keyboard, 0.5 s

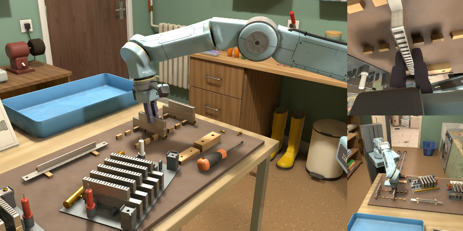R -61 406 920, 18 97 -16, 65 0 76, 11. Base. Camera 476, 0 40 92, 100 -1 0

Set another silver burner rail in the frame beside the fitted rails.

> a2 r56 s6 q5 j1 x11
